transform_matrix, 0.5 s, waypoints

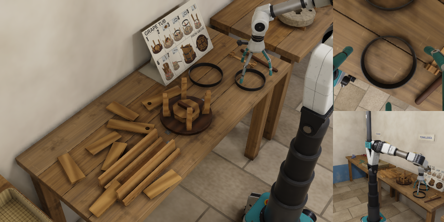R 463 -361 64, 0 0 -100, 1 -100 0, 175, tips 0 -95 200, 83 48 200, -83 48 200. Base. Camera -275 1189 1459, 45 -54 -71, -77 -64 0
matrix: 1.000 0.009 -0.002 0.463 0.009 -1.000 0.001 -0.361 -0.002 -0.001 -1.000 0.064; gripper: 0.175; thumb: 0.000 -0.095 0.200; index: 0.083 0.048 0.200; middle: -0.083 0.048 0.200
base: 0.000 0.000 0.000

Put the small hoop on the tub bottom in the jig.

matrix: 1.000 0.008 0.000 0.464 0.008 -1.000 0.002 -0.361 0.000 -0.002 -1.000 0.016
